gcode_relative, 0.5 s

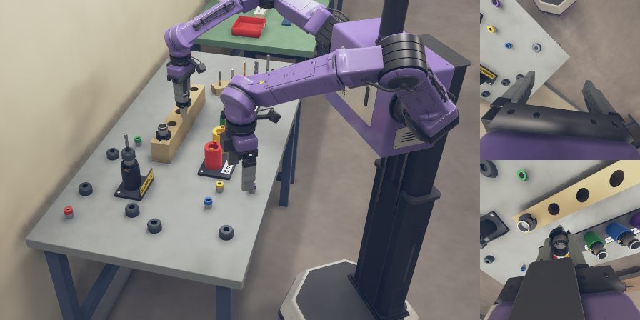R 508 -444 200, 0 0 -100, -73 -68 0, 32. L 515 156 320, 0 0 -100, 0 100 0, 94. Base. Camera 869 1127 1125, -27 -75 -60, -94 33 1

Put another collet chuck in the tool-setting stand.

T1 G91 G1 X-83.7 Y60.3 Z-7.0 A-0.1 B-0.1 C-31.2 S21.6
